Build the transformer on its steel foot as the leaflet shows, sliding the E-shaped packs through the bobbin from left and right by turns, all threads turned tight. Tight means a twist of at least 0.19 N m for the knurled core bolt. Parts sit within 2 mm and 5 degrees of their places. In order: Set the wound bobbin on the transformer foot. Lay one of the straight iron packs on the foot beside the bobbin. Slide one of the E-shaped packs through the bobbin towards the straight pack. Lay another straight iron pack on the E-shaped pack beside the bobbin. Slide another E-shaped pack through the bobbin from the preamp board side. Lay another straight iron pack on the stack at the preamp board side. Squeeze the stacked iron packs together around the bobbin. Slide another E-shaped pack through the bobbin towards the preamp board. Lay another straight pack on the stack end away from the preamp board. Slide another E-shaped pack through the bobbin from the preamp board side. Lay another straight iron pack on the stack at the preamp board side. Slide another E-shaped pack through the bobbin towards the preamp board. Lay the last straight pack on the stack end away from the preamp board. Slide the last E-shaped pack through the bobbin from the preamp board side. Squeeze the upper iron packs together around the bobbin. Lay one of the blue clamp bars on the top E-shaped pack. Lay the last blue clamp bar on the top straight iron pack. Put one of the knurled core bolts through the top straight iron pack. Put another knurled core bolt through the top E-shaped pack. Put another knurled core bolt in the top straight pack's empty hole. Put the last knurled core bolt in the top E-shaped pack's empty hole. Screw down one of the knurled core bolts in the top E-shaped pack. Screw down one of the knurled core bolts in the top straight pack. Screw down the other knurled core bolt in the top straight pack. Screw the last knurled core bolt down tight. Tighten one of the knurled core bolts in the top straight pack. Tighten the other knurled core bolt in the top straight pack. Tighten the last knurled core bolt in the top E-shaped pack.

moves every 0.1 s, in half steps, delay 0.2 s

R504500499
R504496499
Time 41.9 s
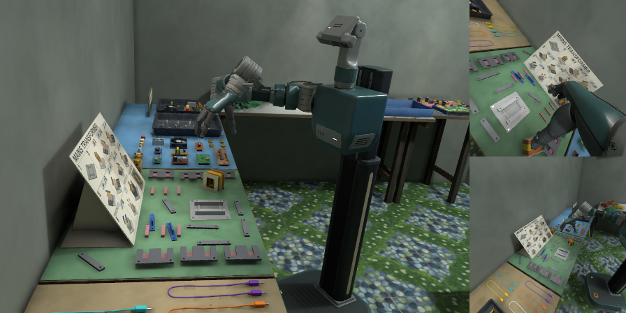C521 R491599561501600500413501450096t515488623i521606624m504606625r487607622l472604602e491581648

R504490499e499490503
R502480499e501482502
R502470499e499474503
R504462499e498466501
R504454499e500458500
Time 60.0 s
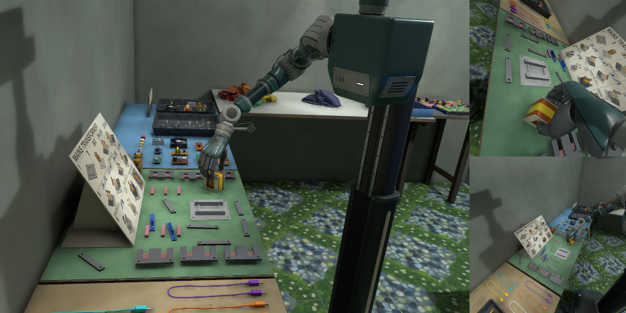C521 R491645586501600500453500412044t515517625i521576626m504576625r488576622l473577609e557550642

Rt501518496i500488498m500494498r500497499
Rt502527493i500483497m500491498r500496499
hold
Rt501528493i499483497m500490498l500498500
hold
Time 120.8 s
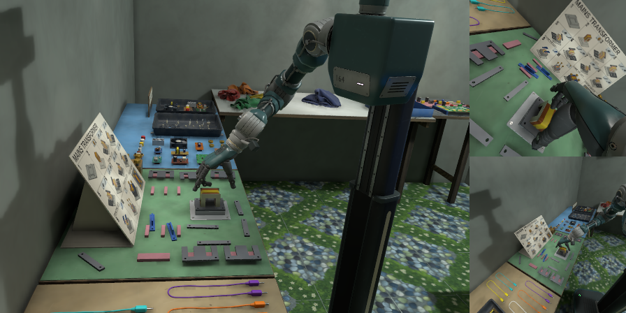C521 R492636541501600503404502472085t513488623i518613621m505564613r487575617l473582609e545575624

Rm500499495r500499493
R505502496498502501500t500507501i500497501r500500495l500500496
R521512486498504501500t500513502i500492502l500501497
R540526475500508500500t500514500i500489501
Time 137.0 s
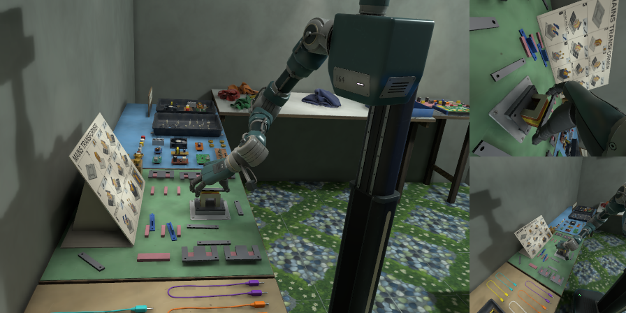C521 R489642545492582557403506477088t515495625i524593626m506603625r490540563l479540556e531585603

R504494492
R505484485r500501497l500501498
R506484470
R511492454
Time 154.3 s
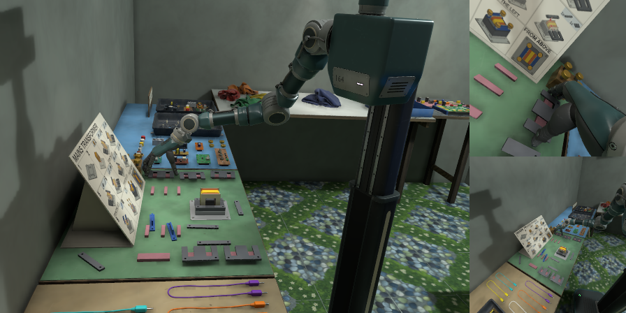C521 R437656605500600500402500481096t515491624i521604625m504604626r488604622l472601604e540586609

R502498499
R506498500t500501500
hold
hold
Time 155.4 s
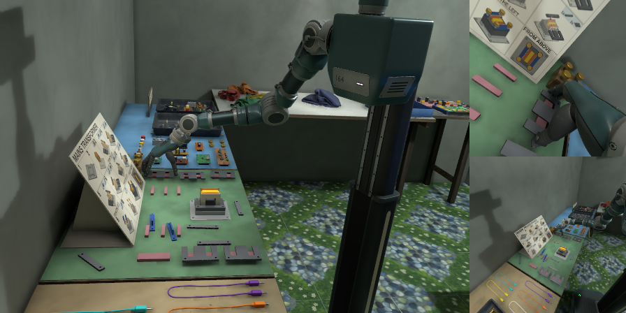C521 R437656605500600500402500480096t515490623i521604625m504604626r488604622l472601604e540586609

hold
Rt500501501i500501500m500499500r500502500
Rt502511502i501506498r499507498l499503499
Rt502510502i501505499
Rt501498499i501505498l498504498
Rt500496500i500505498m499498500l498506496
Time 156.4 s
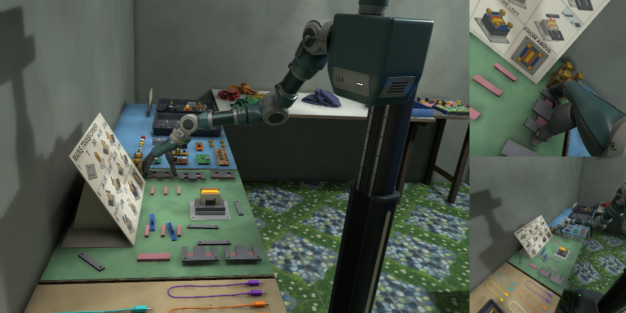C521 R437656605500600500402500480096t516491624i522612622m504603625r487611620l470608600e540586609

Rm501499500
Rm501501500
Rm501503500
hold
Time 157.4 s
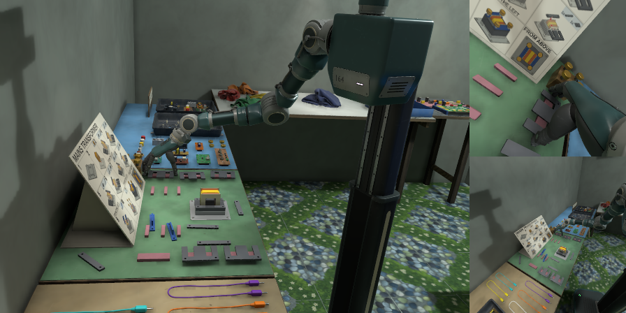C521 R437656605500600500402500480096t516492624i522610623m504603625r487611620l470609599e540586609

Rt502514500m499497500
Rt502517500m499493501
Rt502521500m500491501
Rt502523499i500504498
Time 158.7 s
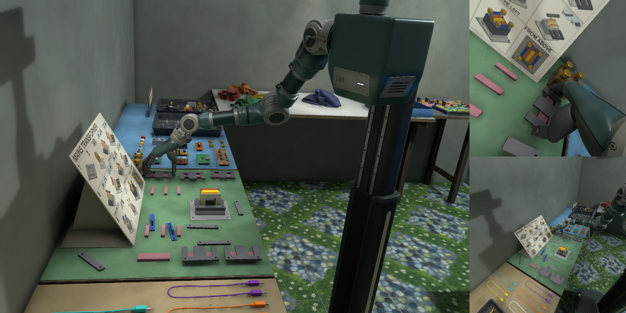C521 R438656605500600500402500480092t520505624i522614621m504610624r487611620l470609599e540586609

Rt501518499
Ri500501500
Ri500499500m500496501
hold
Ri501500500
Ri501503499
Ri501504498
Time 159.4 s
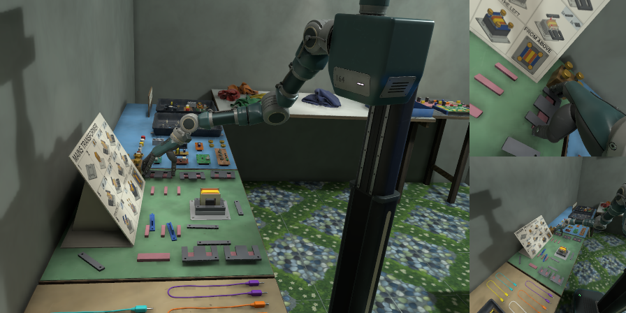C521 R438655605501600500402501480091t520505624i522613621m503611625r487611620l470609599e540586609

Ri500502499m500496501
Ri500498501
Rt500499500i499497502m500499500
Rm500499500
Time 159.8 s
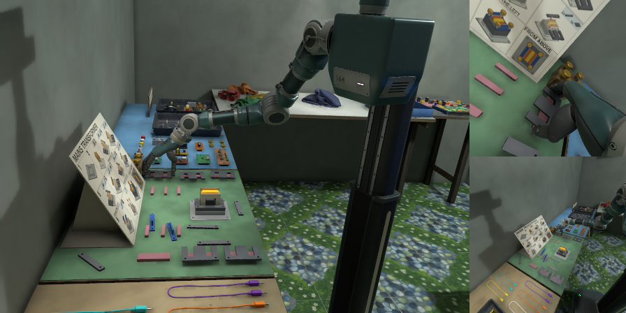C521 R438655605501600500402501480093t521506624i522616620m503612625r487611620l470609599e540586609

Ri499496502
Rt500502500i500496502m500501500
Rt500505500i500498501
R499500498500500500500
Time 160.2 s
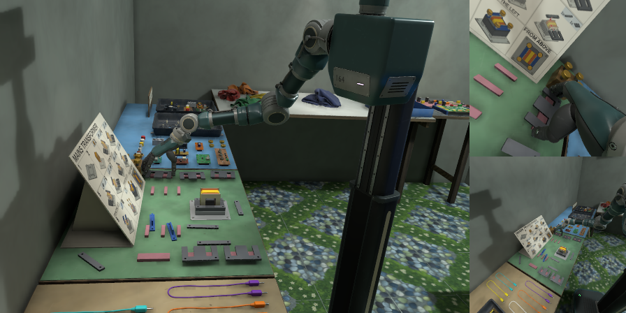C521 R437655605500600500402500480093t520503624i522612622m503610625r487611620l470609599e540586609

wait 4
Rt501516501i500501500
hold
Rt500516500i500501499
Rt500518500i501502499
Rt500520500i501503499
Rt500519499i501504498
hold
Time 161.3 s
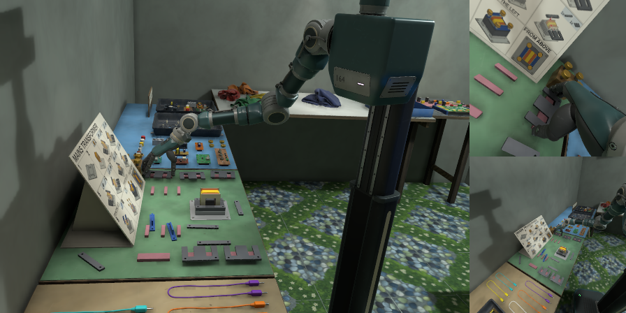C521 R438655605501600500402501480092t521506625i522613621m503611625r487611620l470609599e540585609

R497502497i499496502m500498500
Rt500515499i499496502
Ri499496502
Ri499493503
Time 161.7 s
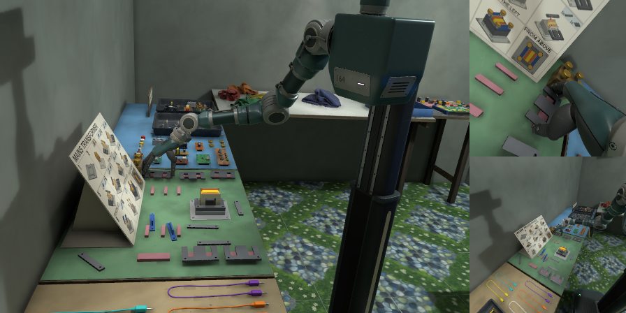C521 R438655605501600500402501480091t521509625i522616620m503613625r487611620l470609599e540585609

Ri499492503
R497500497t500516499i500492503m500499500
R501486497
R508468497
R518448491
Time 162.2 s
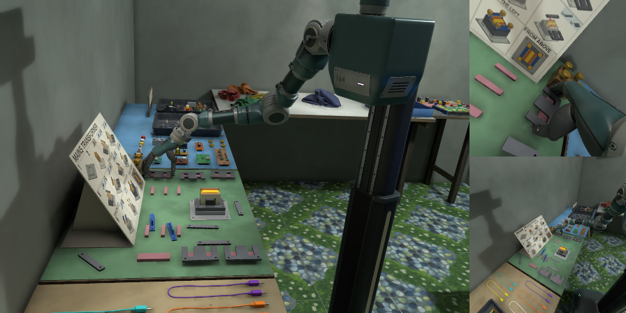C521 R438655605501600500402501480090t521507625i521613621m503612625r487611620l470609599e540585609

R534440481t500505499i500501500
R558454462500498500500t500502500i500502499
R550480467i500503499
R524498483i500504499
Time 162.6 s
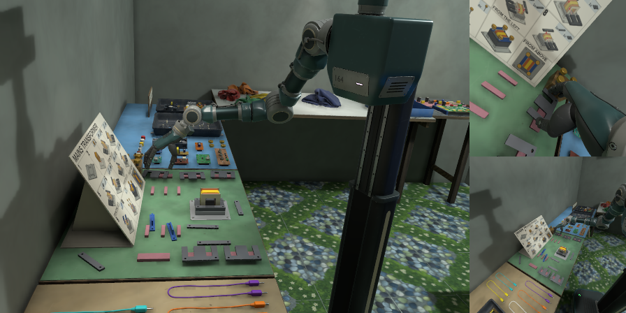C521 R441646603500600500402500480071t521524624i522607623m503612625r487611620l470609599e546585613

Ri500502499
R500502500i500502499
hold
hold
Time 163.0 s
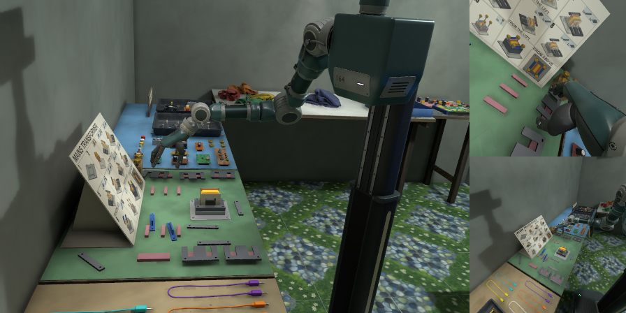C521 R447644599500600500402500480071t521525624i522610622m503612625r487611620l470609599e552586614

R525504510
R550510520500498500500
R571518532500496500500
R579520537501494502500
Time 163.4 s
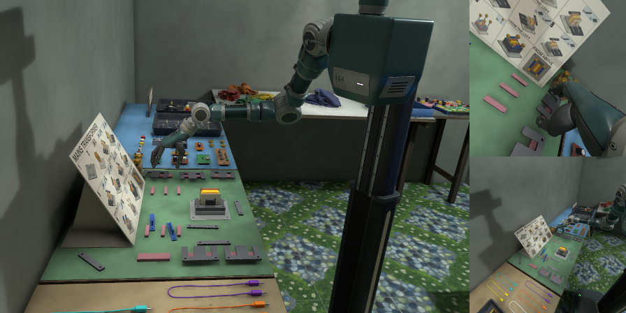C521 R449644600501600500402501479071t521525624i522611622m503612625r487611620l470609599e553585614

R568518530
R548510521500498500500
R522504509
R507502502
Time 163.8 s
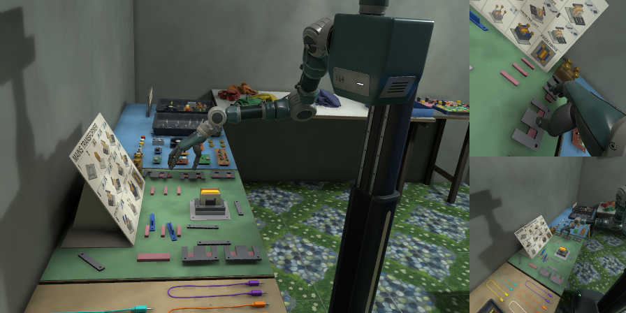C521 R464648607500600500403500477071t521525624i522611622m503612625r487611620l470609599e567583619

hold
hold
hold
hold
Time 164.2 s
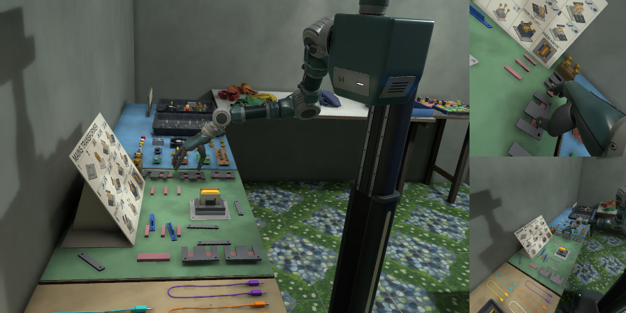C521 R467649608500600500403500476072t521525624i522611622m503612625r487611620l470609599e570582620

R499500496
hold
hold
hold
Rt494482500i500486503m501479501r501479502l502488507
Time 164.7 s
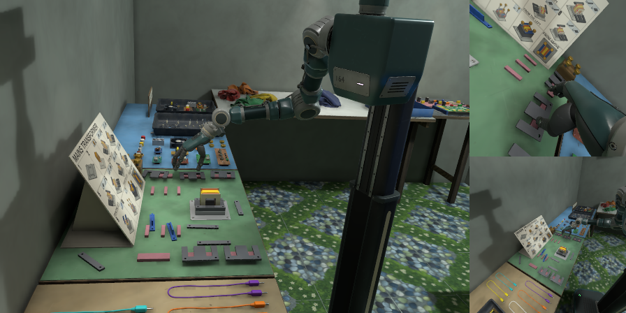C521 R466649608500600500403500476072t521525624i522611622m503612625r487611620l470609599e569582620

Rt495479500i499483503m501484501r501483502l501490506
Rt496475500i499493502m500493500r500494500l502494503
Rt499482500i500506500m500508500r500510500l501504498
Rt500487499i500509499m500510499r500508500l500506497
Rt500491498r500506500
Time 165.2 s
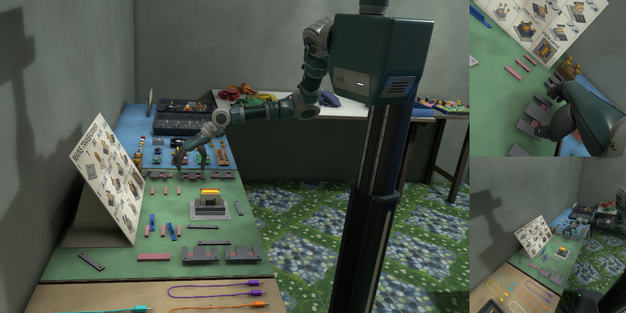C521 R466649608500600500403500476074t516508625i521596625m504596626r488595622l471599605e569582620

Rr500503500
Rm500501500
hold
hold
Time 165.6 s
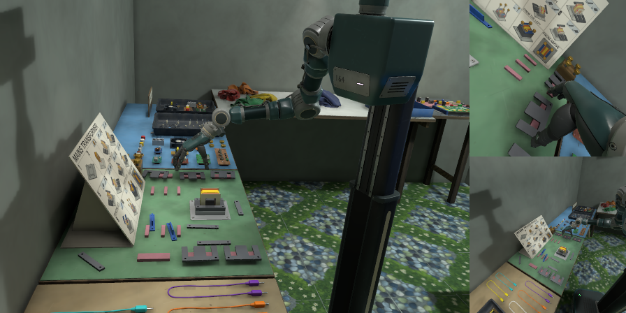C521 R466649608500600500403500476096t516489623i521605624m504606625r487606622l471604602e569582620

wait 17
R504514492500498500500t500502501i500498501m500497501r500497500l501498501
R506530487
R507534489m500498500
R502526495
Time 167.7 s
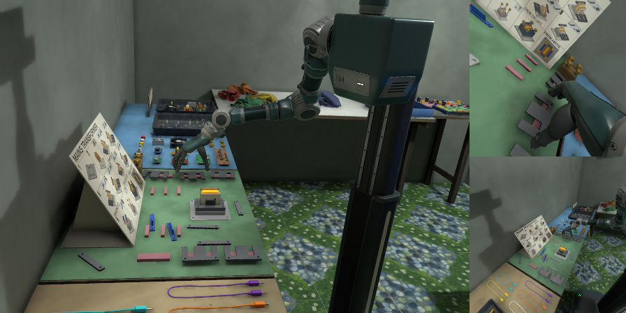C521 R467651607500600500403500475096t515489623i521604625m504605626r487605622l472603603e569582620

R502512499
R502504499
hold
hold
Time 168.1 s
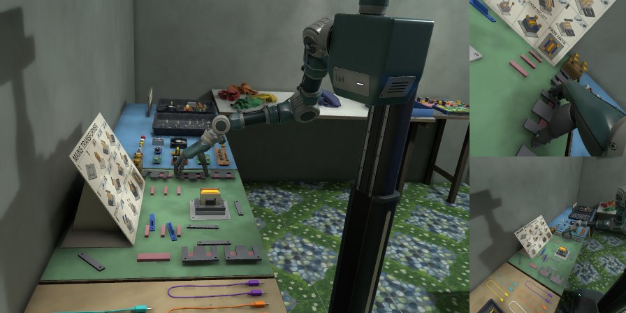C521 R467656606500600500403500475096t515490624i521604625m504604625r487604622l472602603e569584618

hold
Rt501503500i501504498m500498500r499509497l497506496
Rt501506501i502504499
Rt501508501i502504498m500499500r499509497l498506496
Rt502513501i501507497r499509496l500502499
Rt502515501i500507497r499509496
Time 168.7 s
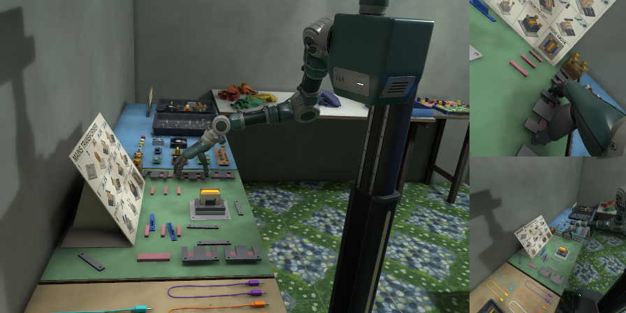C521 R467656606500600500403500475096t516494624i522607623m504603625r487612619l470608600e569584618

Rt502518501i500509496m500497501l500501500
Rt502521500i500508496m501492501r500504498
Rt502523499r500503499
Ri500505497m501490501
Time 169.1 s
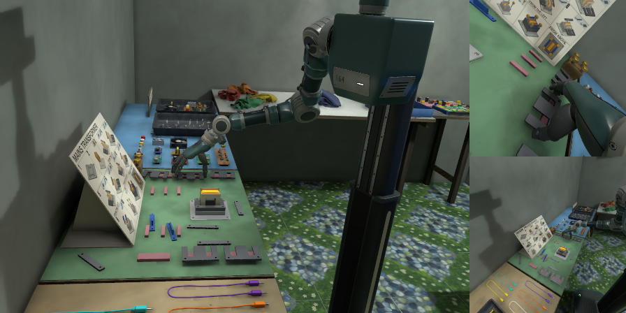C521 R467656606500600500403500475095t519502625i523617619m504608625r486621615l470610599e569584618

Rm501489502r500502499
Rt500519500m501487502
hold
R497494497
R498480494m501488501
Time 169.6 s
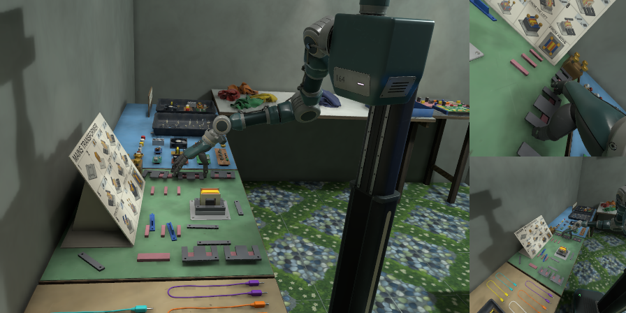C521 R468656607501600500403500475096t520504625i523623616m504609624r486625614l470609599e569584618

R500466489
R516468467
R533478439
R547486413
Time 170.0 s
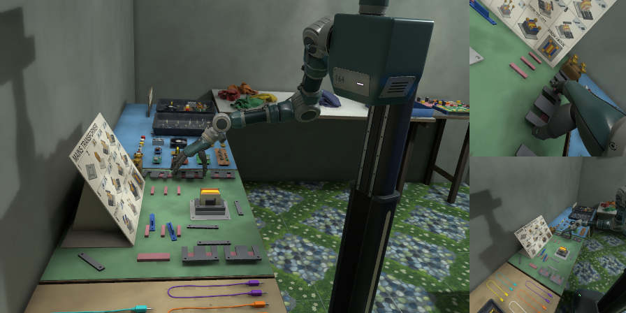C521 R467653606500600500403500475095t521506625i523623616m504611624r486625614l470609599e570583618

R554490397e549532446
R557494394502500499500
R555494395
R546498405
